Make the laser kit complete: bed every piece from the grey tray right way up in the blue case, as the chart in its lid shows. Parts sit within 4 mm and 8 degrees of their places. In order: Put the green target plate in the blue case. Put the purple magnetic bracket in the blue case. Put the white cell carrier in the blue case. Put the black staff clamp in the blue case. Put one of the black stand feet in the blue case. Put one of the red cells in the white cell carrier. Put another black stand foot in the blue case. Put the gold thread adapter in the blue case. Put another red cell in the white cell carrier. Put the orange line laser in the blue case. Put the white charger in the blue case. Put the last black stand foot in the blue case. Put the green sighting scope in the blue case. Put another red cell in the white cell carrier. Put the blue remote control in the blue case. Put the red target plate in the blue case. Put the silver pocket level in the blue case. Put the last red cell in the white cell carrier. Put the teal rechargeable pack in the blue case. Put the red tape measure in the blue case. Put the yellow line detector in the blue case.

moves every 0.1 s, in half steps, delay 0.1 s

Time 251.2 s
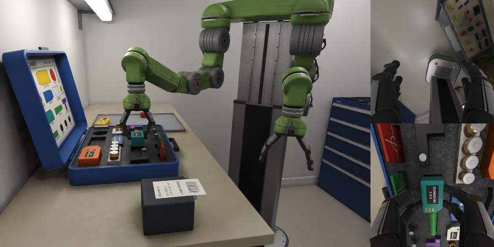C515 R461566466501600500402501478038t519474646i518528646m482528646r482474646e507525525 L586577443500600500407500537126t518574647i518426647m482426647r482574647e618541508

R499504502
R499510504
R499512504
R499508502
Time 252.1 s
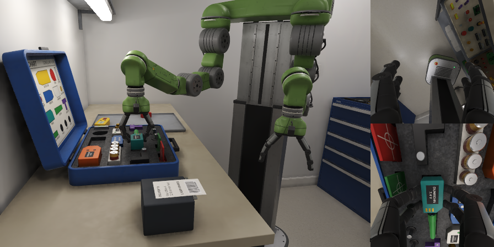C515 R461569466501600500402501478038t519474646i518528646m482528646r482474646e507527525 L586577443500600500407500537126t518574647i518426647m482426647r482574647e618541508

R503504499
R502504501
R501508503
R501508503
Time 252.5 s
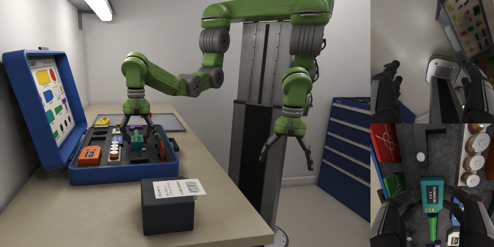C515 R461571466501600500402501478038t519474646i518528646m482528646r482474646e507528525 L586577443500600500407500537126t518574647i518426647m482426647r482574647e618541508

R501508503
R502508501
R502508501
R501508503
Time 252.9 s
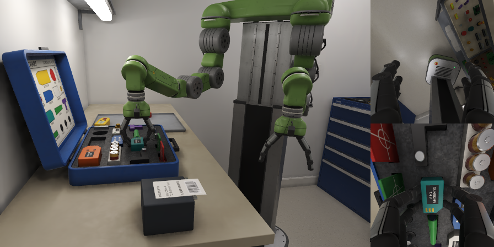C515 R461573466501600500402501478038t519474646i518528646m482528646r482474646e507530525 L586577443500600500407500537126t518574647i518426647m482426647r482574647e618541508

R501508503
R501508503
R502504501
hold
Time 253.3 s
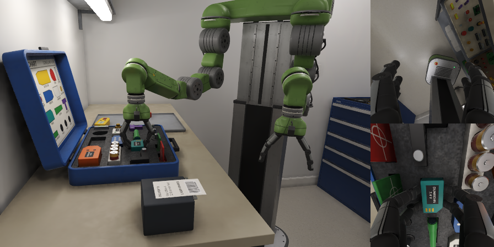C515 R461575466500600500402500478038t519474646i518528646m482528646r482474646e507531525 L586577443500600500407500537126t518574647i518426647m482426647r482574647e618541508

hold
R501504503t500509498i500487497m500488497r500512497
R501506503t500499500i500499500m500499500r500501500
R501504503i500501500m500501500r500499500
R501502503t500499500i500502500m500502500r500499500
R499500502t500499500i500503500m500502500r500498500
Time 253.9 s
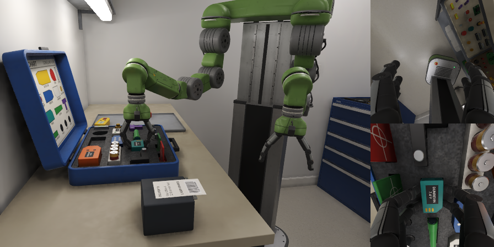C515 R461575466500600500402500478041t519471647i518529646m482529646r482472646e507531525 L586577443500600500407500537126t518574647i518426647m482426647r482574647e618541508

R499496502t500498500i500503500m500503500r500498500
R501488503t500495499i500506500m500505500r500495500
R502474501i500504500m500504500
R502462501t500497500i500502500m500502500
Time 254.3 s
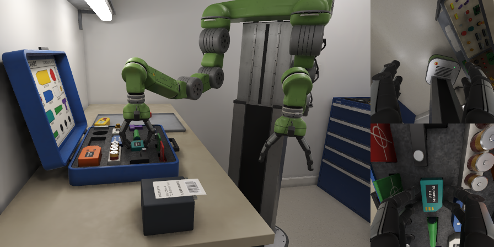C515 R461573466501600500402501478049t519468646i518533646m482533646r482469646e507529525 L586577443500600500407500537126t518574647i518426647m482426647r482574647e618541508

R501454503
R501460503
R502470501
R502482501
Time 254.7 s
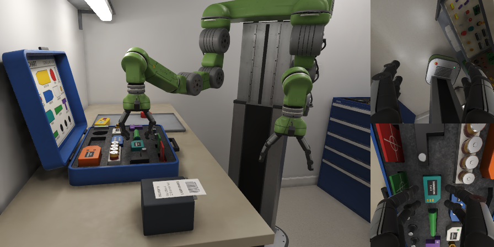C515 R461565466500600500402500478052t519466646i518534646m482534646r482467646e506524524 L586577443500600500407500537126t518574647i518426647m482426647r482574647e618541508

hold
hold
hold
R501496503 L501496503
R501486503e500482500 L501486503e499486497
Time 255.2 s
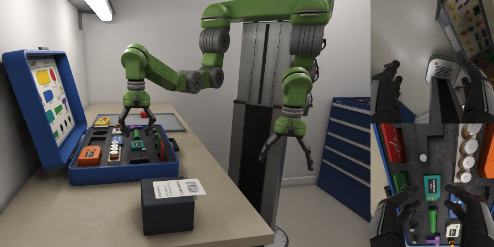C515 R461563466501600500402501478052t519466646i518534646m482534646r482467646e506524524 L586577443500600500407500537126t518574647i518426647m482426647r482574647e619541508

R501470503e500468500 L502470501e499472497
R501456503e499458497 L502458501e499460497
R501448503e499452497 L501450503e499452497
R502444501e499448497 L501444503e499446497
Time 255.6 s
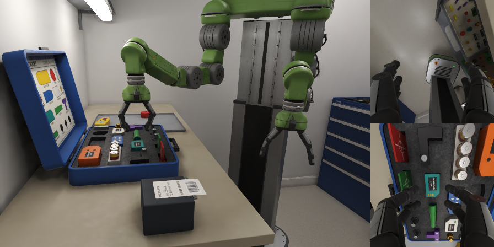C515 R461556466501600500402501478052t519466646i518534646m482534646r482467646e506515524 L586570443500600500407500537126t518574647i518426647m482426647r482574647e618533508

R502452501e499454497 L502450501e499452497
R501460503e499460497 L502460501e499460497
R501458503e498460499 L501460503e500460500
R502456501e499458497 L499456502e500458500
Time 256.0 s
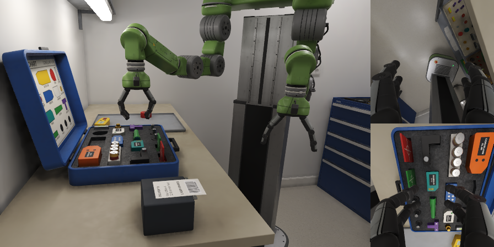C515 R461546466501600500402501478052t519466646i518534646m482534646r482467646e506505524 L586559443500600500407500537126t518574647i518426647m482426647r482574647e618523508

R502458501e499458497 L501458503e499460497
R501460503e498460499 L501462503e499462497
R501462503e498462499 L502462501e499462497
R501470503e500468500 L502468501e498468499
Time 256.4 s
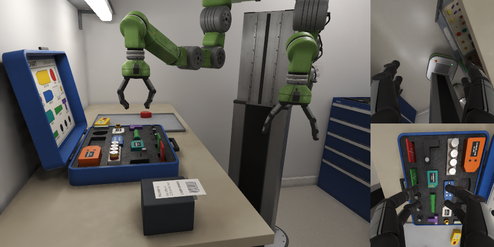C515 R461536466501600500402501478052t519466646i518534646m482534646r482467646e506496524 L586550443500600500407500537126t518574647i518426647m482426647r482574647e618514508

R501482503e500478500 L501482503e500478500
Le500492500
hold
hold
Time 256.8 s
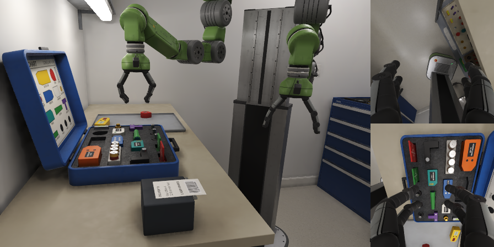C515 R461534466501600500402501478052t519466646i518534646m482534646r482467646e506493524 L586547443500600500407500537126t518574647i518426647m482426647r482574647e619511508

hold
hold
R496500516t500496500i500504500m500504500r500496500
R488504532500502500500
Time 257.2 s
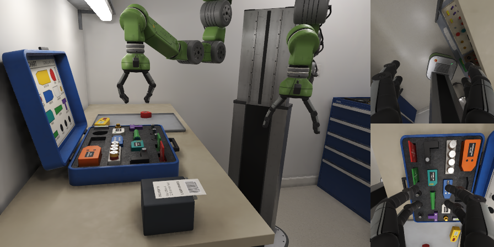C515 R461534467500600500402501478053t519465647i518534646m482534646r482466646e506494525 L586547443500600500407500537126t518574647i518426647m482426647r482574647e619511508

R477512558500504500500
R468518584500506500500
R462524605500508500500
R457526619500508500500
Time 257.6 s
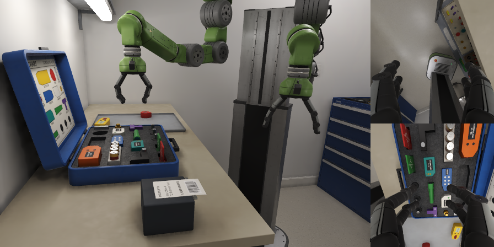C515 R454538484500600500402500482059t519462646i518537646m482537646r482463646e507498535 L586547443500600500407500537126t518574647i518426647m482426647r482574647e619511508

R459528626502508501500
R463528627502508501500
R467528628502508501500
R470526630502508501500e513506547
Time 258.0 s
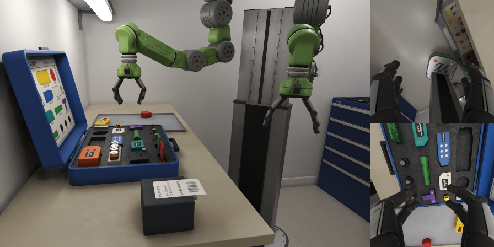C515 R445544512500600499401500488059t519462646i518538646m482537646r482463646e510503548 L586547443500600500407500537126t518574647i518426647m482426647r482574647e619511508

R475526629503510499500
R477528630503510499500 L502498501
R482530632502508501500
R484528632502508501500
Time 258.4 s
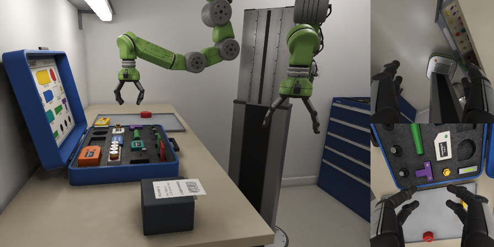C515 R440550540501600499400501495059t519462646i518538646m482537646r482463646e513505557 L586547443500600500407500537126t518574647i518426647m482426647r482574647e618511508

R489526632502508501500
R492528633502508501500
R496528635502508501500
R499528633502508501500e494502530
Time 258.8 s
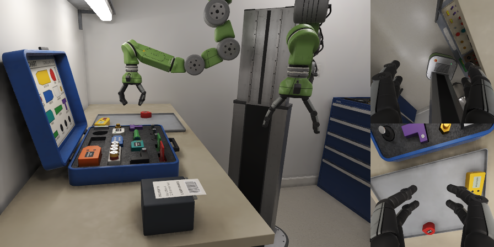C515 R438557569501600499400501501059t519462646i518538646m482537646r482463646e513508564 L586547443500600500407500537126t518574647i518426647m482426647r482574647e618511508

R503526633504508501500e491498531
R508528632504508501500
R510528631502510501500
R514528633502510501500
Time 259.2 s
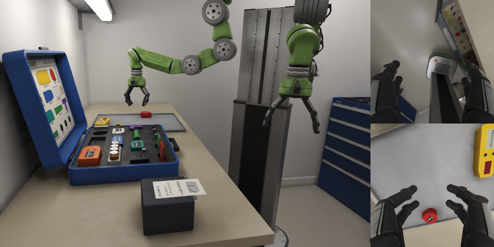C515 R439563598501600499400501508059t519462646i518538646m482537646r482463646e510508571 L586547443500600500407500537126t518574647i518426647m482426647r482574647e618511508

R515530629502508501500
R517532617502508501500
R517532593504506501500
R514532569504504501500
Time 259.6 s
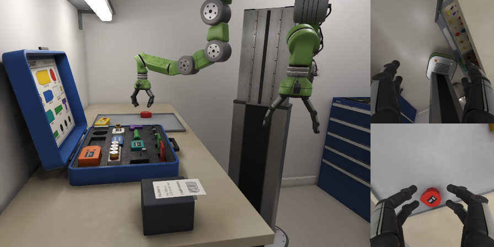C515 R442570623501600499401501514059t519462646i518538646m482537646r482463646e506509581 L586547443500600500407500537126t518574647i518426647m482426647r482574647e618511508

R508526537
R503518514
R501508504
R502502501
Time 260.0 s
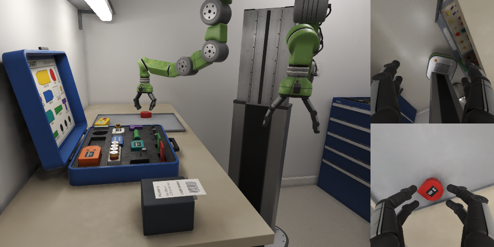C515 R443575628501600500401501514059t519462646i518538646m482537646r482463646e506510583 L586547443500600500407500537126t518574647i518426647m482426647r482574647e618511508

hold
hold
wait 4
R503498497
hold
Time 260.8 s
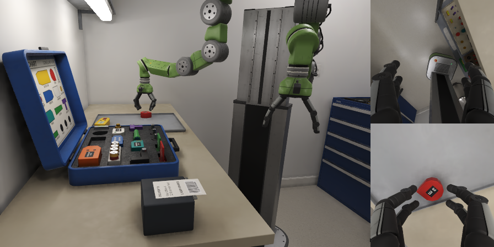C515 R443575628500600500401500514059t519462646i518538646m482537646r482463646e506510583 L586547443500600500407500537126t518574647i518426647m482426647r482574647e618511508

hold
hold
R502502501
R503508499
R505518498500498500500
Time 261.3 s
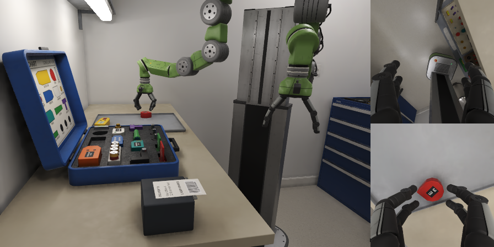C515 R443576628500600500401500514059t519462646i518538646m482537646r482463646e506511583 L586547443500600500407500537126t518574647i518426647m482426647r482574647e618511508

R505526498
R503524499
R503516499
R502508501
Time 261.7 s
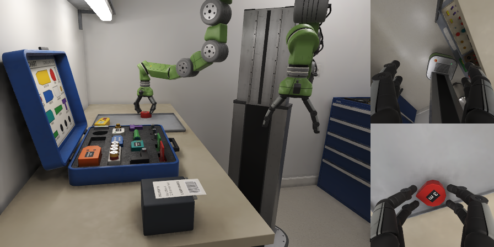C515 R444581627501600500401501513059t519462646i518538646m482537646r482463646e506512583 L586547443500600500407500537126t518574647i518426647m482426647r482574647e618511508

hold
hold
hold
R503498499t500505500i500495500m500495500r500505500
hold
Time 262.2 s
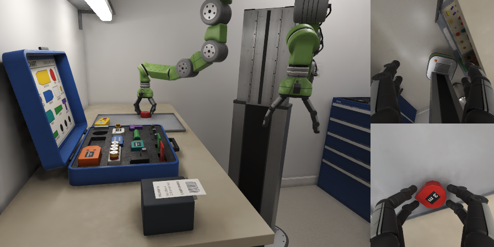C515 R444582628500600500401500514058t519463646i518537646m482537646r482463646e506512583 L586547443500600500407500537126t518574647i518426647m482426647r482574647e618511508

Rt500505500
Rt500505500i500496500m500496500r500505500
Rt500505500i500496500m500496500r500505500
Rt500505500i500496500m500496500
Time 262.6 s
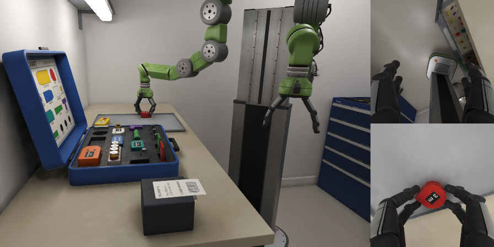C515 R444582627500600500401500513046t519470647i518532646m482532646r482469646e506512583 L586547443500600500407500537126t518574647i518426647m482426647r482574647e618511508

Rt500505500i500496500m500501500r500499500
Rt500502500i500497500m500497500r500503500
Rt500506498i500491498m500490498r500510498
Rt500510497i500485496m500483496r500517496
R502494501t500511497i500483496m500482496r500518496
R502482501r500517496
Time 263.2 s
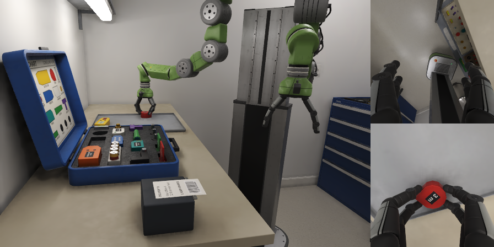C515 R444581627501600500401501513040t519473646i518529646m482531646r482471646e506512583 L586547443500600500407500537126t518574647i518426647m482426647r482574647e618511508

R500468494500498500500
R500454483500496500500i500486496e503482492 Le500502500
R495448462500490500500
R487450436500484500500
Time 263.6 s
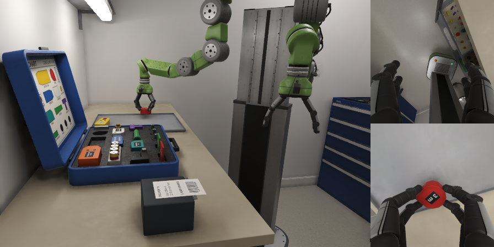C515 R443573623500600501400500509039t519473646i518528646m482530646r482471646e507509581 L586547443500600500407500537126t518574647i518426647m482426647r482574647e618511508

R481458410498476499500
R476468389498470499500
R473476380500468500500
R473478375500468500500
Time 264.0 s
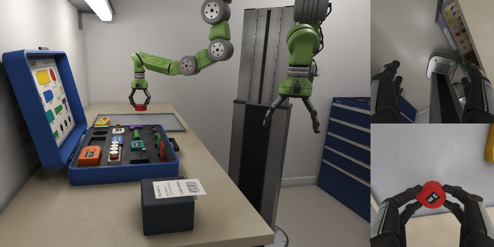C515 R437566601500600501401500489039t519473646i518528646m482530646r482471646e509509572 L586547443500600500407500537126t518574647i518426647m482426647r482574647e618511508

R473478373498466499500
R473478373498466499500
R473478375498466499500
R473478375498466499500
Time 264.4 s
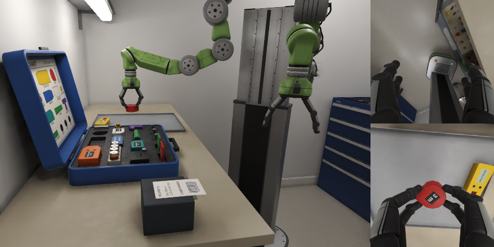C515 R431561573500600501407501464039t519473646i518528646m482530646r482471646e507507565 L586547443500600500407500537126t518574647i518426647m482426647r482574647e618511508

R473478373498466499500
R473480373497466501500
R473482375497466501500
R471484375497466501500
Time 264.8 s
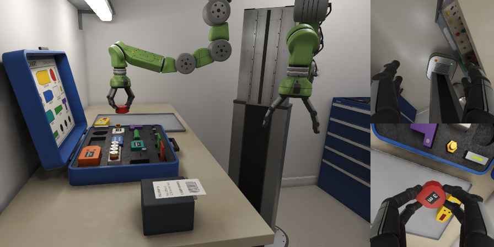C515 R425557545501600501419501441039t519473646i518528646m482530646r482471646e500505556 L586547443500600500407500537126t518574647i518426647m482426647r482574647e618511508

R471488373497468501500
R473494373497468501500
R474504382497468501500
R478516396497472501500
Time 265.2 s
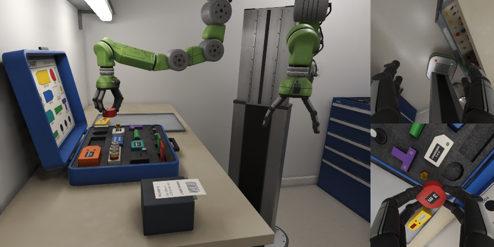C515 R418557518501600501436501423039t519473646i518528646m482530646r482471646e490501545 L586547443500600500407500537126t518574647i518426647m482426647r482574647e619511508

R484524420497478501500
R489532447499486502500
R495532473497492501500
R499524491
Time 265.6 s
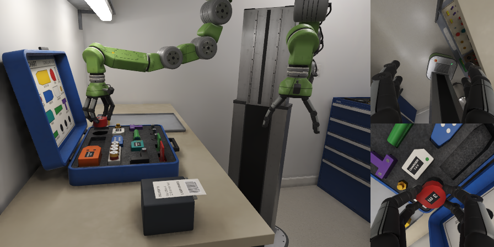C515 R415564505501600501446502416039t519473646i518528646m482530646r482471646e484500538 L586547443500600500407500537126t518574647i518426647m482426647r482574647e619511508

R502514501
R504504501499500502500
R502498501
R502498501499500502500
